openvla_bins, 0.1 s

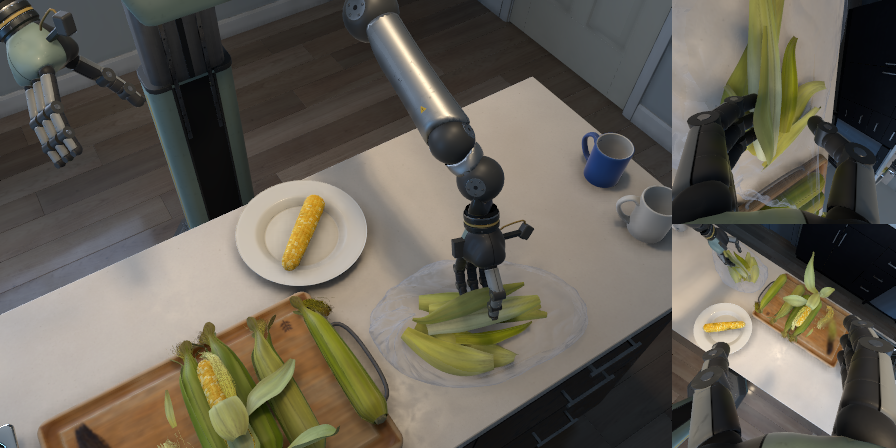R -322 -139 864, 57 75 33, -39 60 -69, 126, tips 0 -75 145, 23 74 147, 0 74 147, -23 74 147. L 266 135 1131, 13 90 43, 21 39 -89, 56, tips 0 37 145, 23 -35 147, 0 -37 147, -23 -37 147. Camera 1063, -1 -60 -80

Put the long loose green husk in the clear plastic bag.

128 128 128 128 128 128 255 128 128 128 128 128 128 128 128 128 128 128 128 128 127 127 128 128 128 125 128 128 128 128 128 128 128 128 128 128 128 128
